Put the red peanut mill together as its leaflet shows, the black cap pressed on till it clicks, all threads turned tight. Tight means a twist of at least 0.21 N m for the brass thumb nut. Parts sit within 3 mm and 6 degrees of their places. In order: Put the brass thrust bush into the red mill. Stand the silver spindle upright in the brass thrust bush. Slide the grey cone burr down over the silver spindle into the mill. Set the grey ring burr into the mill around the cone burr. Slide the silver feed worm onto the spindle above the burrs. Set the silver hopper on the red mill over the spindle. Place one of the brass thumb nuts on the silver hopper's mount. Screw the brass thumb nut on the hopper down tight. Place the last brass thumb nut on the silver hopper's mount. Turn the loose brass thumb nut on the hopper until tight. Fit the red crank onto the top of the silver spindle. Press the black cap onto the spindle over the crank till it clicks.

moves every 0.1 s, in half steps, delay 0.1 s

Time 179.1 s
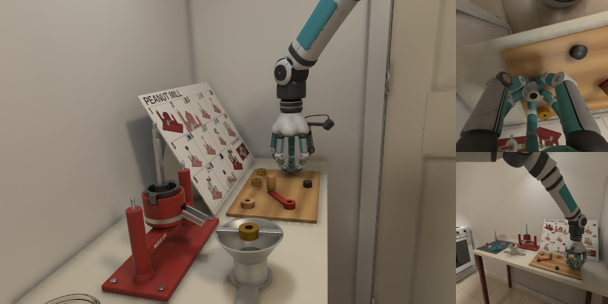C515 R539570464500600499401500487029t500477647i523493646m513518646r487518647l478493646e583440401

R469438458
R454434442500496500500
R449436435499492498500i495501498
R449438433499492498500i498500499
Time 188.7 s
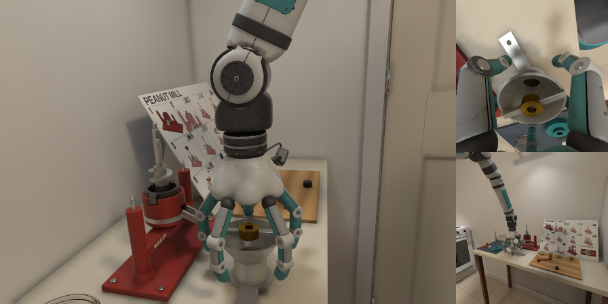C515 R503567358500600500496500400114t500435647i562480647m538552646r462553647l438480647e558419347

hold
Rt500503500i498501500m499499500r501498500l502501500
Rt500506500i495502500m497496500r503496500l505502500
hold
Rt500503500i495502500m497496500r503496500l505502500
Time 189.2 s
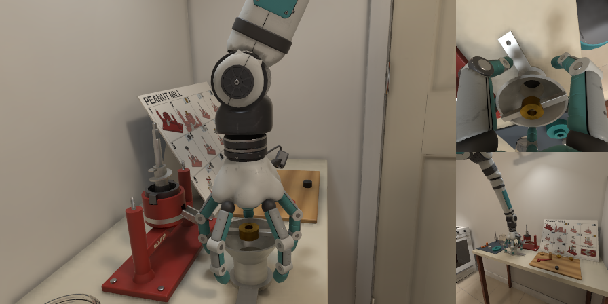C515 R503567358500600500496500400108t500439647i559481647m537550646r463551647l441481647e558419347

Ri495501500m497496500r503496500l505501500
Rt500501500i495501500m497496500r503496500l505501500
Rt500504500i495501500m497496500r503496500l505501500
Rt500505500i495502500m497496500r503496500l505502500
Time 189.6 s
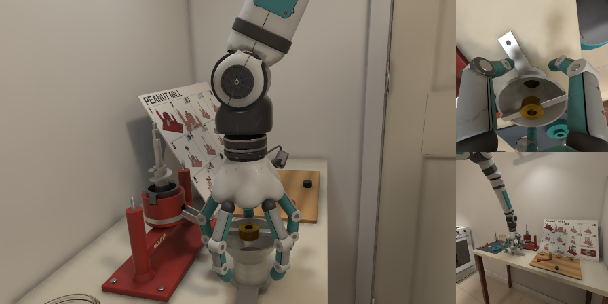C515 R503567358500600500496500400099t500441647i554482647m534546646r467546647l446482647e558419347

Rt500505500i495502500m497496500r503496500l505502500
Rt500505500i495502500m497496500r503496500l505502500
Rt500505500i495502500m497496500r503496500l505502500
Rt500505500i495502500m497496500r503496500l505502500
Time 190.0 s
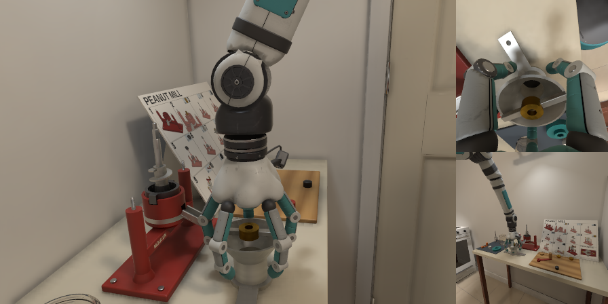C515 R503567358500600500496500400088t500447647i548484647m530541647r470542647l452484647e558419347

Rt500505500i495502500m497496500r503496500l505502500
Rt500505500i495501500m497496500r503496500l505502500
Rt500505500i495501500m497496500r503496500l505501500
Rt500505500i495501500m497496500r503496500l505501500
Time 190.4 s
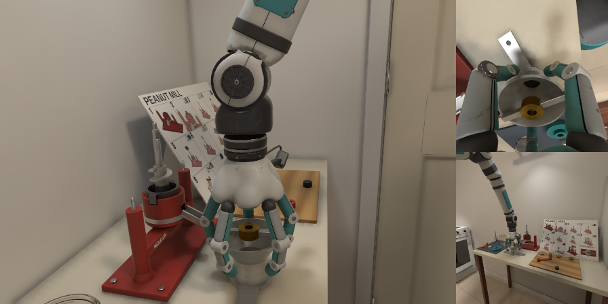C515 R503567358500600500496500400076t500453647i542486647m527537647r473537647l457486647e558419347

Rt500505500i495502500m497496500r503496500l505501500
Rt500505500i495502500m497496500r503496500l505502500
Rt500505500i495502500m497496500r503496500l505502500
Rt500505500i495502500m497496500r503496500l505502500
